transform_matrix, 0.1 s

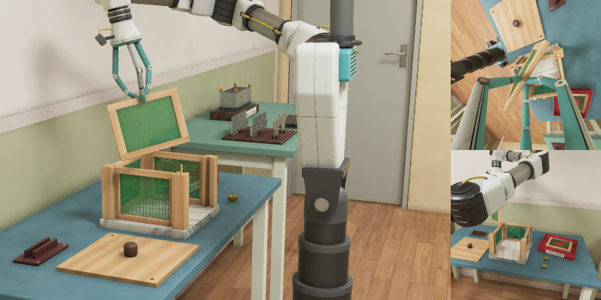R 513 -121 1126, -25 -3 -97, 58 -80 -12, 4, tips 0 -15 198, 4 3 196, -4 3 197. Base. Camera -210 1549 1407, 28 -93 -22, -96 -29 2
matrix: 0.773 0.585 -0.247 0.513 0.596 -0.802 -0.035 -0.121 -0.219 -0.120 -0.968 1.126; gripper: 0.004; thumb: 0.000 -0.015 0.198; index: 0.004 0.003 0.196; middle: -0.004 0.003 0.197
base: 0.000 0.000 0.000

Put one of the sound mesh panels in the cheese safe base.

matrix: 0.628 0.726 -0.278 0.495 0.747 -0.664 -0.045 -0.149 -0.218 -0.179 -0.959 1.132; gripper: 0.037; thumb: 0.000 0.021 0.181; index: -0.010 -0.024 0.184; middle: 0.011 -0.024 0.184
